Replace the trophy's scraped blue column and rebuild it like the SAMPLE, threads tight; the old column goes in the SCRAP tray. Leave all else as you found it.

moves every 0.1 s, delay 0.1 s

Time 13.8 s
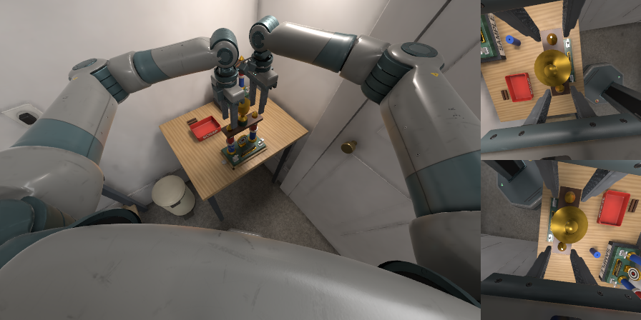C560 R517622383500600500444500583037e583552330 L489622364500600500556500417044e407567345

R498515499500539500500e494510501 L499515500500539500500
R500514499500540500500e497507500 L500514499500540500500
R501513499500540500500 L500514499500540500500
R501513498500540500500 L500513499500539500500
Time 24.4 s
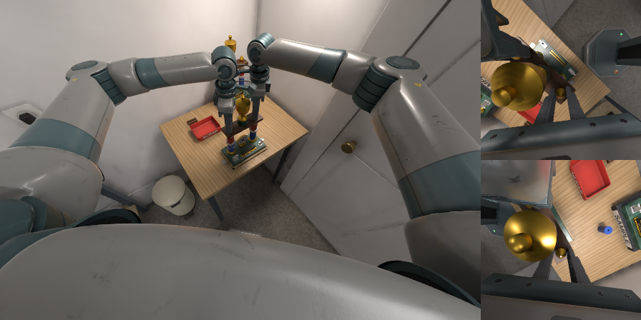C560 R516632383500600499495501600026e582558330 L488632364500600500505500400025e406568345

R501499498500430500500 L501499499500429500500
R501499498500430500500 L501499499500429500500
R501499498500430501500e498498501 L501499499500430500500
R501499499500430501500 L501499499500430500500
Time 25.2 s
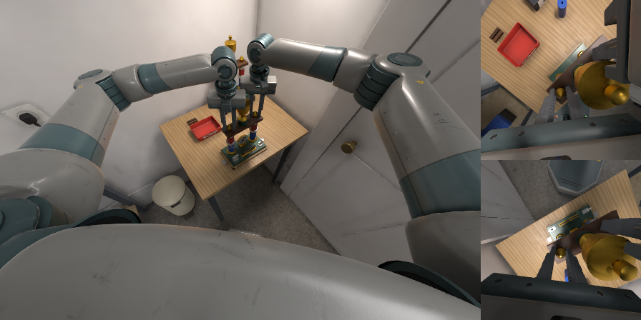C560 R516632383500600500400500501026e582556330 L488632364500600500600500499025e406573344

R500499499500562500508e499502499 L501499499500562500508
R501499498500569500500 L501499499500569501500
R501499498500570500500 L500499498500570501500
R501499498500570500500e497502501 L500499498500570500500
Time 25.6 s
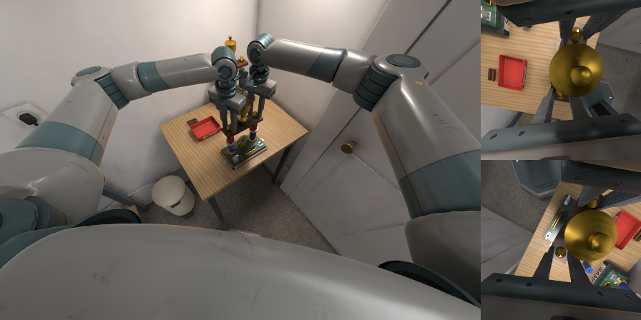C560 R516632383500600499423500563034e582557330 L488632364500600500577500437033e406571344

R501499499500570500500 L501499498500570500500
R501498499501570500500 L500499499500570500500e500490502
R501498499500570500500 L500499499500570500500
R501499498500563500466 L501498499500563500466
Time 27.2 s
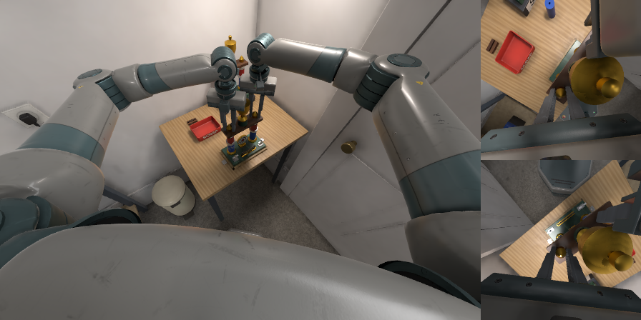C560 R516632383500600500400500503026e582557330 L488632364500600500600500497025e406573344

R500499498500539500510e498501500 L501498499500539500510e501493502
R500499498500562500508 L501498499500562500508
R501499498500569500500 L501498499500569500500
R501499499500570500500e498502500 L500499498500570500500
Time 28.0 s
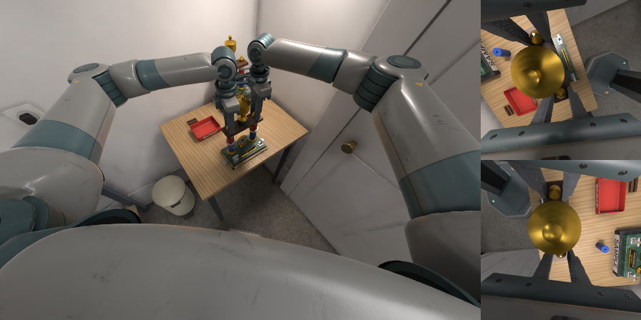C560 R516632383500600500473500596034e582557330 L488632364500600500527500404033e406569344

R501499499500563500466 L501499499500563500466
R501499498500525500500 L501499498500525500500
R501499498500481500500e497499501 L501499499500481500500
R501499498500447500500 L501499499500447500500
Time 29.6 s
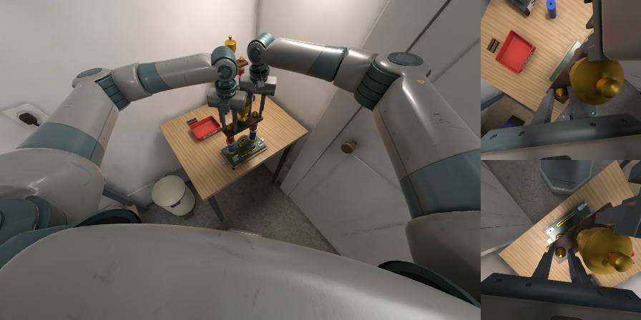C560 R516632384500600500403500526036e582556330 L488632364500600500597500474035e406572344

R501499498500569500500e497503501 L500499498500568501500
R501499498500569500500 L501498498500568500500
R501499498500569500500 L501498498500569500500
R501499498500568500500e497503501 L500499499500569500500
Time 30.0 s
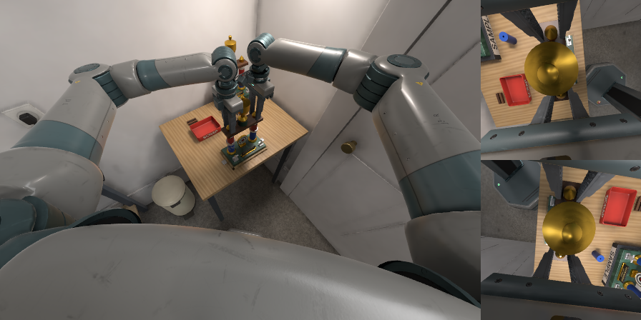C560 R516632383500600500452500588034e582557330 L488632364500600500549500413033e406569345

R501499499500568499500 L500499499500568500500
R501499499500556499500 L501499499500556500500
R501499499500535500500 L501499498500535500500
hold
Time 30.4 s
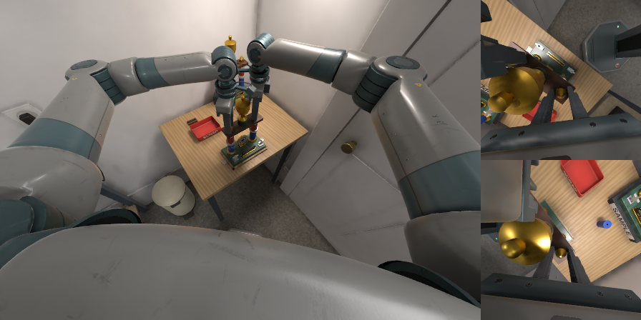C560 R516632383500600500523500597034e582558330 L488632364500600500477500403033e406567345

hold
hold
hold
R500499498500478500466 L500499499500478500466e500500500
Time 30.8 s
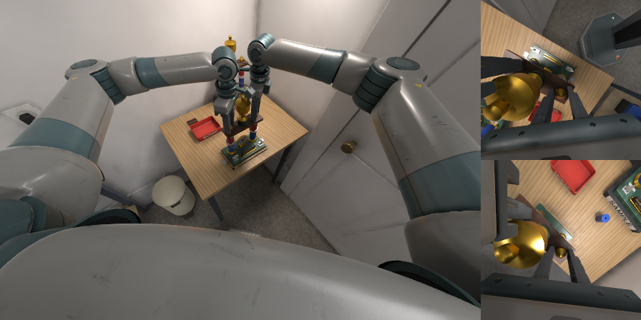C560 R516632383500600500530500595034e582558330 L488632364500600500470500405033e406567345

R500499498500455500500 L500499499500455500500
R500499498500438500500e498497500 L500499499500438500500
R500499498500433500500 L500499499500433500500
R500499498500432500500 L500499499500432500500
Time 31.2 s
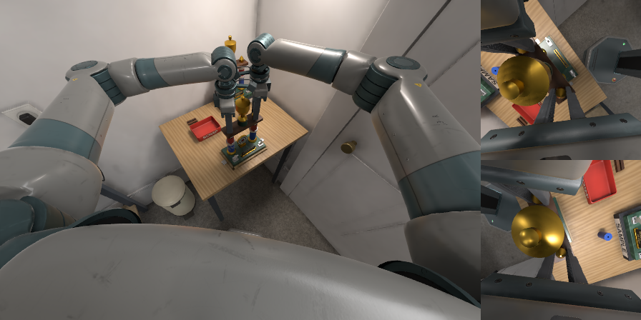C560 R516632383500600500481500598026e582558330 L488632364500600500519500402025e405568345

R500499498500432500500 L500499499500431500500e504506500
R500499498500432500500 L500499499500432500500
R500499498500432500500e498498500 L501499498500432500500
R500499498500431500500 L501499498500432500500
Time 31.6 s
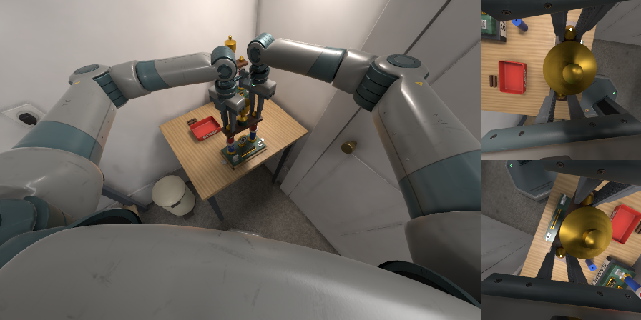C560 R516632383500600500416500555026e582557330 L488632364500600500584500445025e405570344

R500499498500439500500 L501499498500439500500
R500499498500476500500 L501499498500477500500
R500499498500520500510e496501501 L501499498500520500510
R500499498500553500508 L501499498500553500508
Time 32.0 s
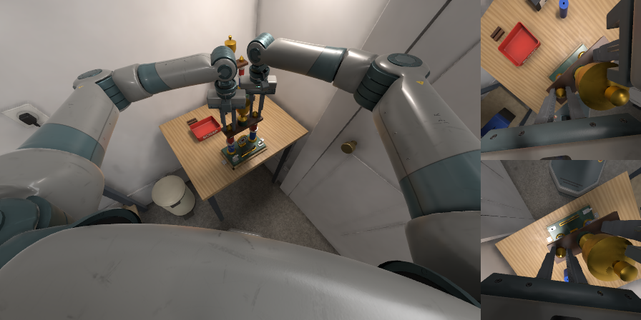C560 R516632383500600500400500509034e582556330 L488632364500600500600500490031e406572344

R501499499500567500500 L501499499500566500500
R501499499500570500500e498502500 L500498499500570501500
R502499499500571500500 L500499499500570501500
R501499499500570500500 L501499499500570500500e500490502
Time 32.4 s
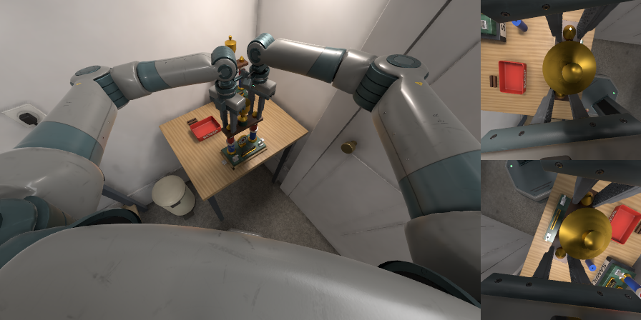C560 R516632383500600499429500571034e582557330 L488632364500600500571500429033e406571344

R501499499500570500500 L501499499500570500500
R501499499500570500500 L500499499500570500500
R501499499500570500500e497501501 L500499498500570500500
R501499498500546500466 L501499499500546500466
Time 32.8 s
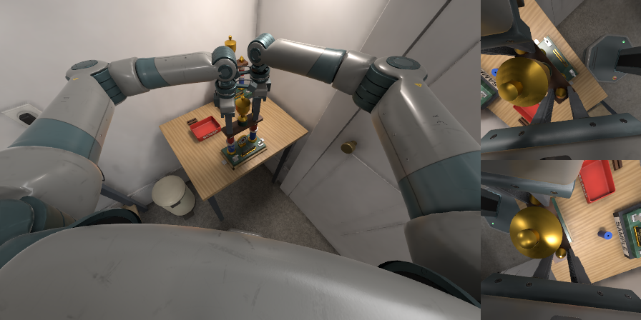C560 R516632383500600500504501600034e582558330 L488632364500600500496500400033e406567345

R500498498500502500500 L501498499500502500500
R501498498500461500500 L501498499500461500500
R501498498500438500500 L501498499500438500500e503506500
R501498498500431500500 L501498499500431500500
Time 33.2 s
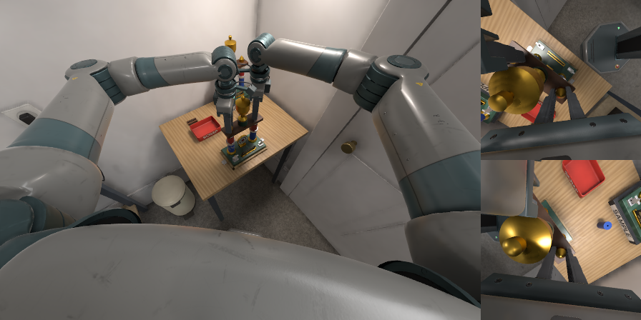C560 R516632383500600499505501600026e582557329 L488632364500600500495500400026e406567345

R501498498500430500500e498498500 L501498499500430500500
R500498498500430500500 L501498499500430500500
R500498499500430500500 L501498499500430500500
R500498499500430500500e497499500 L501498499500430500500
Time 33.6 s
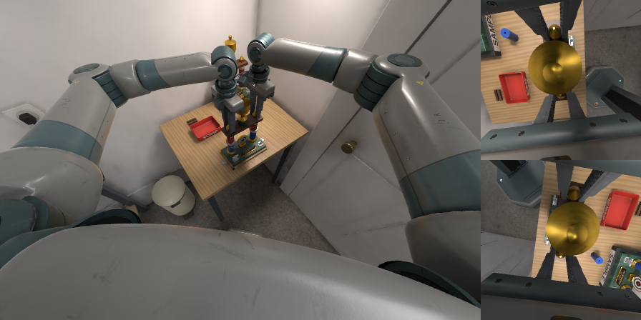C560 R516632383500600499431501572026e582557330 L488632364500600500569500428026e406569344

R500498499500430501500 L501498499500430500500
R500498499500437501500 L501498499500437500500
R500498499500475501500 L501498499500475500500e504501501
R500498499500519500510e499500499 L501498499500519500510
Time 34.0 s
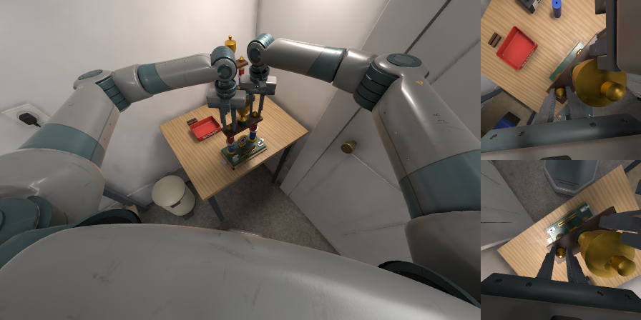C560 R516632383500600499400500503026e582556330 L488632364500600500600500497026e406573344

R500498499501553500508 L501498499500553500508
R501498499501567500500 L500499498500567501500
R501500498500570500500e500503499 L500500498500570501500
R501500498500570500500 L501500498500570500500
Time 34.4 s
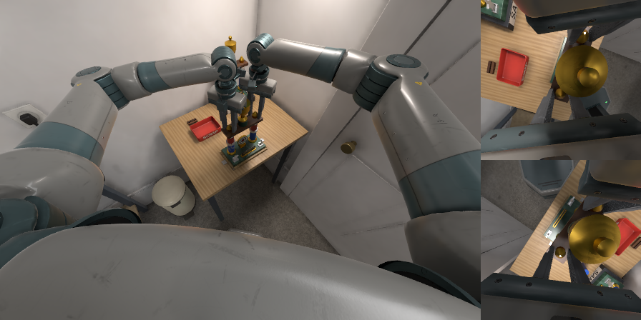C560 R516632383500600500416500555034e582557330 L488632364500600500584500445034e406571344

R501499498500570500500 L501499499500570500500
R501499499500570500500e498503500 L500499499500570500500
R501499499500571500500 L500499499500570500500
R501499499500571500500 L501499499500570500500
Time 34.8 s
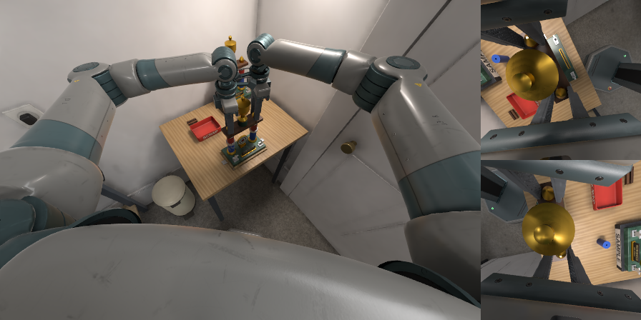C560 R516632383500600500494500600034e582558330 L488632364500600500506500400034e406568345

R501499498500546500466 L501499499500546500466
R500499498500502500500e497499501 L501499499500502500500e501497501
R500499498500461500500e497496501 L501498499501461500500
R500499498500438500500 L501498499501438500500
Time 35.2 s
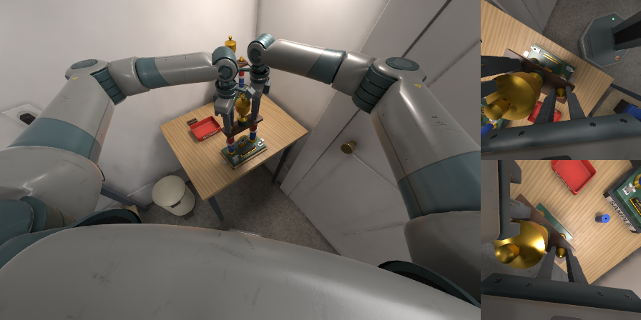C560 R516632383500600500515500599026e582557330 L488632364500600500485500401025e406567345

R500499498500431500500 L501498499501431500500
R500499498500429500500 L501498499501430500500
R500499498500429500500e498499500 L501498499501430500500
R500499498500430500500 L501498499501430500500
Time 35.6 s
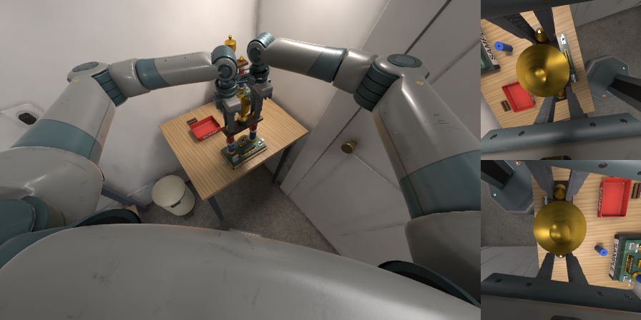C560 R516631383500600500447500585026e582557330 L488631364500600500553500415025e406568345

R500499498500430500500 L501498499501430500500e502507499
R500499498500430500500 L501498499500430500500
R500499499500437500500 L501498499500437500500
R500499499500475500500 L501498499500475500500
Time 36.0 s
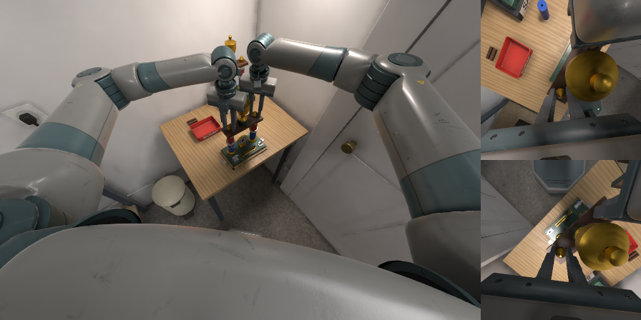C560 R516632383500600500400500510026e582556330 L488632364500600500600500490025e406572344

R500499499500519500510e496500501 L501499499500520500510
R500499499500553500508 L501499499500553500508e500492502
R501499499500567500500 L501499499500567500500
R501499498500570500500 L500498498500570500500
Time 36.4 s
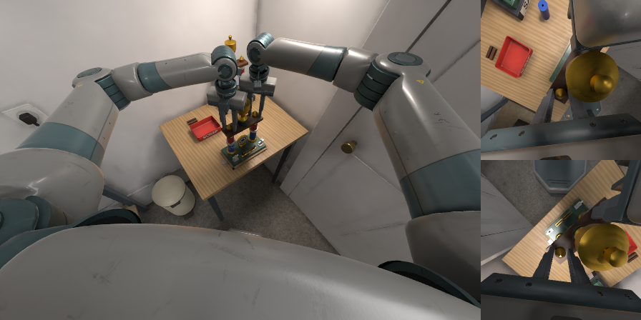C560 R516632383500600500411500546034e582556330 L488632364500600500589500454033e406571344

R501499498500570500500 L500499498500570500500
R501499498500570500500e498503500 L500499498500570500500
R501499499500571500500 L500499499501570500500
R501499499500571500500 L500499499501570500500
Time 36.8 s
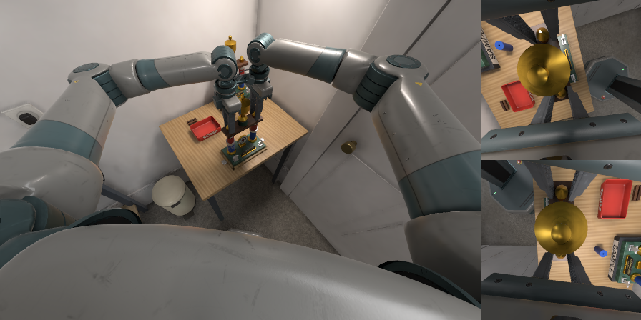C560 R516632383500600500473500596034e582557330 L488632364500600500526500404033e406568345

R501499499500570500500e498502500 L501499499500570500500e500491502
R501499498500546500466 L501499498500546500466
R501498499500503500500 L501499499500503500500
R501498498500462500500 L501498499500463500500
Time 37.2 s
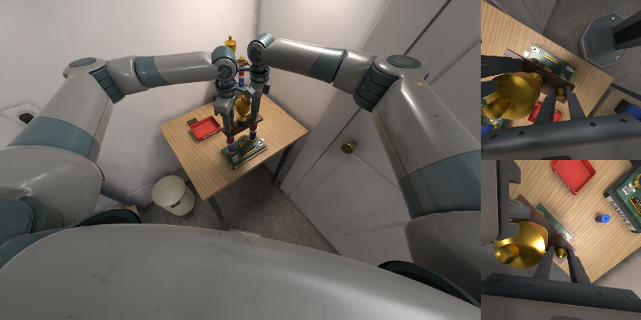C560 R516632383500600500532500595034e582557330 L488632364500600500469500405026e405566345

R501498499500440500500 L501498499500440500500
R501499498500433500500e498500500 L501498499500433500500
R501499499500432500500 L501498499500431500500
R501499498500432500500 L501498499500431500500
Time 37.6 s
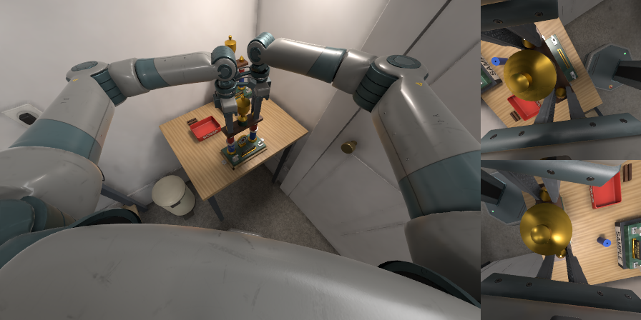C560 R516631383500600499467501594026e582557330 L488632364500600500533500405026e406568345

R500499499500432501500e498499501 L501498499500432501500e503506500
R500499499500432501500 L501498499500432501500
R500499499500432501500 L501498499500432500500
R500499499500443500500 L501498499500443500500
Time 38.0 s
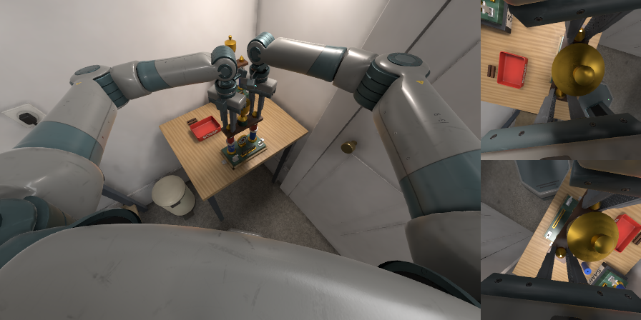C560 R516631383500600499409501542026e582556330 L488631364500600500591500458026e406570344

R500499499500465500500 L501498499500465500500
hold
R500499499500496501500
hold
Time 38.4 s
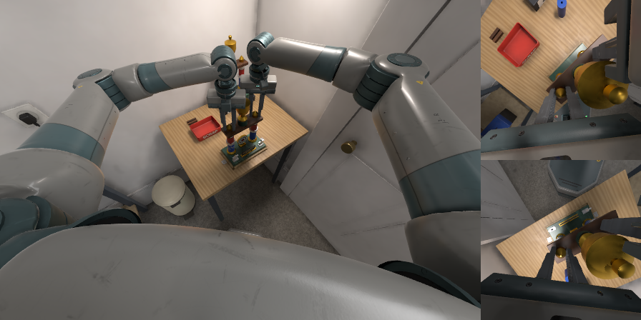C560 R516631383501600500400501503026e582556330 L488631364500600500600500497026e406572344

hold
R500499499500522500500e499499499 L501498499500522500500
R500499499500545500510 L501498499500544500510
R500499499501563500508 L501498499500562500508
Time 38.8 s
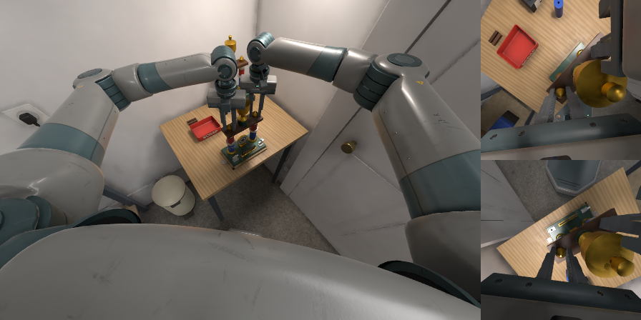C560 R516631383501600499401501514026e582557330 L488632364500600500599500486026e406572344

R500499499501568500500e500502499 L500499499500567500500
R501499498500568500500 L500500498500568500500
R501499498500568500500 L500500498500568500500e500491502
R501499498500568500500 L501499498501568500500
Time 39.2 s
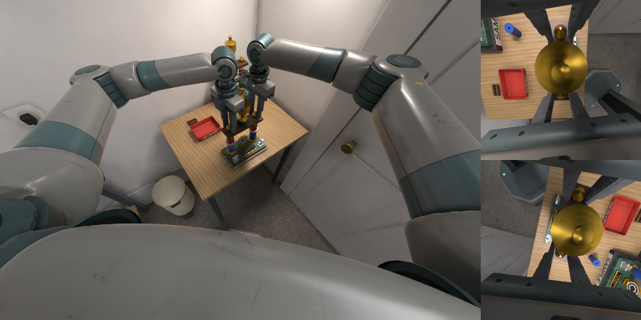C560 R516632383500600500448500585034e582557330 L488632364500600499552499415034e406569344

R501499499500568500500e497501501 L500499499501568500500
R501499499500568500500 L501499499500568500500
R501499499500561500466 L500499499500561500466
R501499498500523500500 L501498499500524500500
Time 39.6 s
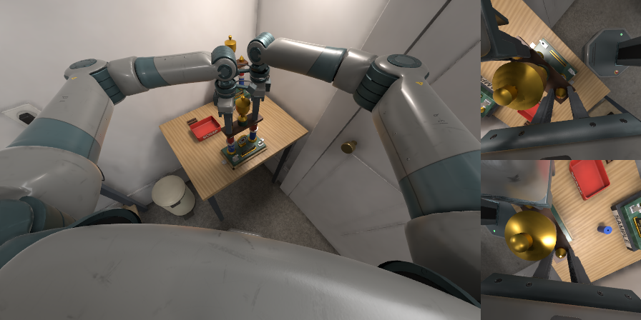C560 R516631383500600500515500599034e582557330 L488632364500600500485500401031e405567345

R501499498500480500500 L501498499501480500500e501501500
R501499498500447500500 L501498499500446500500
R501499498500434500500e497496501 L501498499500433500500
R501499498500430500500 L500498499500430500500
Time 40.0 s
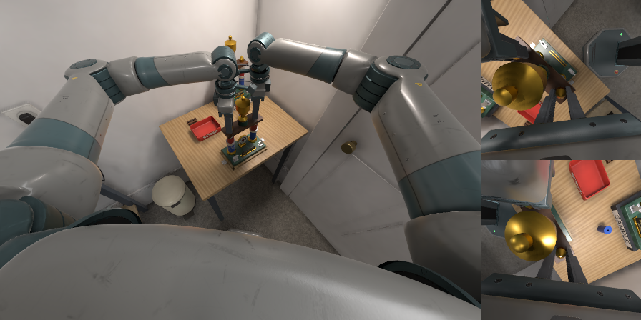C560 R516632383500600500495500600026e582557330 L488632364500600500505500400026e406567345

R501499498500430500500 L501498499500430500500
R501499499500430500500 L501498499500430500500e504506500
R501499499500430500500 L501498499500430501500
R501499499500430501500 L501498499500430500500
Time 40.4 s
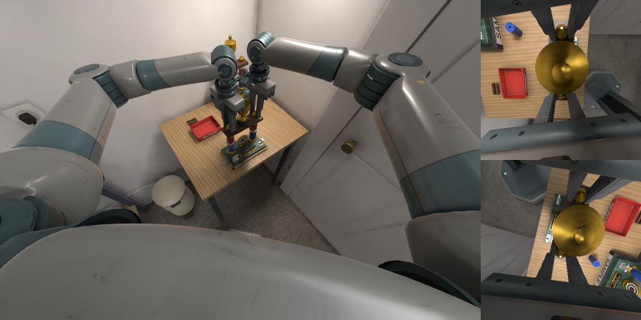C560 R516631383500600500424501565026e582556330 L488631364500600500577500436026e406570344

R501499499500430501500e499499500 L501498499500430500500
L501498499500454500500
R500499499500498500500 L501498498500498500500
R500499499500539500510 L501498498500539500510
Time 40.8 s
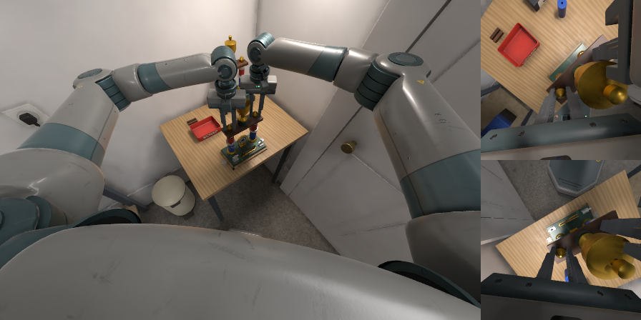C560 R516632383500600500400500501026e582556330 L488632364500600500600500499026e406572344

R500499499500562500508 L501498498500562500508
R500499499500569500500e498502500 L500499499500569500500e502489503
R501499499500570500500 L500500499500570500500
R501499499501570500500 L500499499500570500500
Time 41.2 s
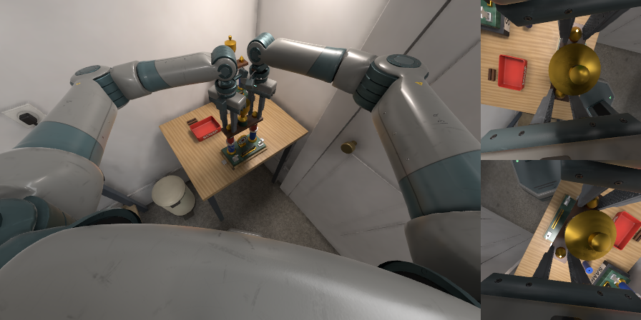C560 R516632383500600499423500563034e582557330 L488632364500600500577500437034e406570344

R501499498500570500500e499501500 L500499499501570500500
R501499498500570500500 L500499498501570500500
R501499498500570500500 L501499498500570500500
R500499498500563500466 L501499498500563500466
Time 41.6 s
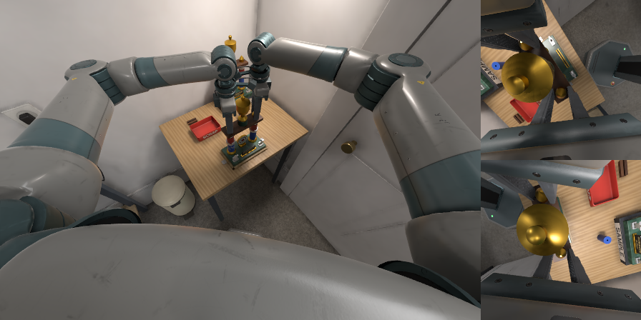C560 R516631383500600500494500600034e582556330 L488631364500600500506500400034e405567345

R500499498500525500500 L501499499500524500500
R501499499500480500500e496500501 L501499499500480500500e503499501
R501499498500447500500 L501499499500447500500
R501499498500433500500 L501499499500434501500
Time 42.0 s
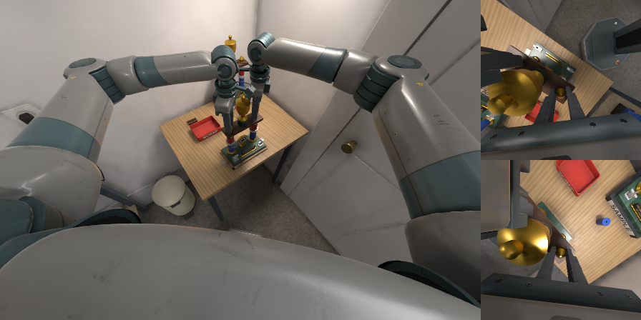C560 R516631383500600500515500599026e582557330 L488631364500600500486500401026e405566345

R501499498500430500500 L501499499500430501500
R501499498500430500500e495498502 L501499499500430501500
R501499499500430500500 L501499499501430500500
R501499499500430500500 L501499499501430500500
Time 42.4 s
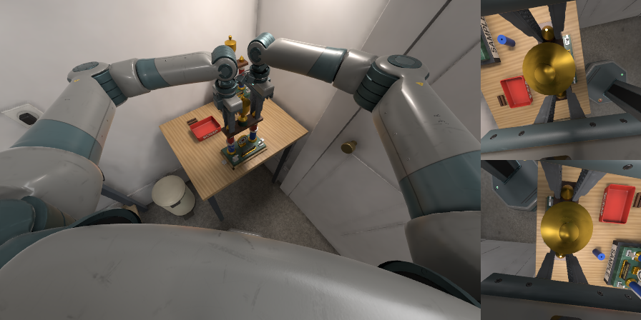C560 R516632383500600500431500572026e582556330 L488632364500600500569500428026e406569345

R500499499500430500500 L501499499500430500500
R500499499500430500500e497499501 L501499499500430500500e503508499
R500499499500454500500
R500499499500498500500 L501499499500498500500
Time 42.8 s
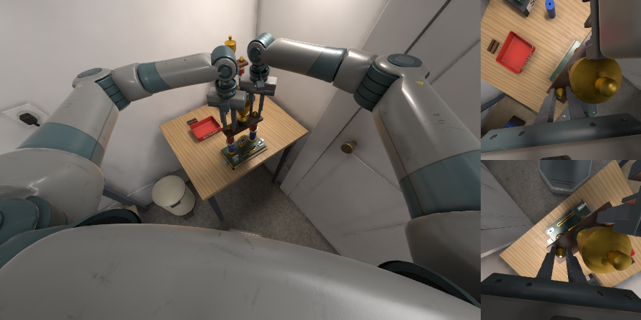C560 R516632383500600500400500509026e582557330 L488632364500600500600500491026e406572344

R500499499500539500510 L501499499500539500510
R500499499500562500508 L501499499500562500508
R501499499500569500500e497502501 L500499498500569500500
R501499498500570500500 L500499498500570500500
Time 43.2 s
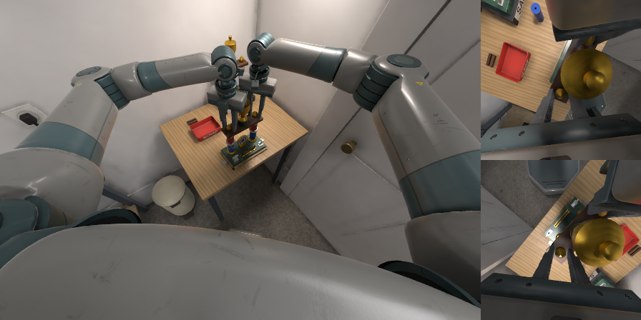C560 R516632383500600499416500555034e582557330 L488632364500600500583500445034e406570344

R501498498500570500500 L500499498500570500500e500490502
R501498498500570500500 L501498499501570500500
R501499499500571500500 L501498499501570500500
R501499499500571499500e497501500 L501499499500570500500
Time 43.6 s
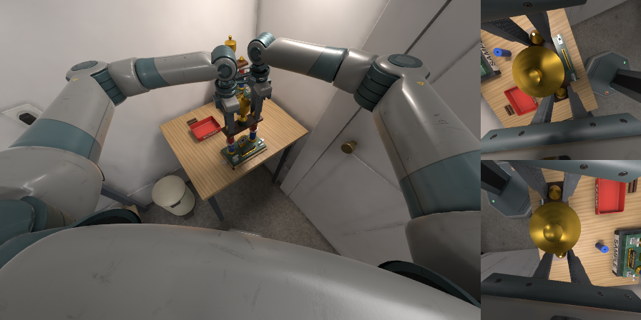C560 R516631383500600500473500596034e582557330 L488631364500600500526500404034e406568345

R501499499500563499466 L501499499500563500466
R500498499500524500500 L500499499500525500500
R501499498500480500500 L500499498500480500500
R500499498500447500500e498500500 L500499499500446500500e503504500
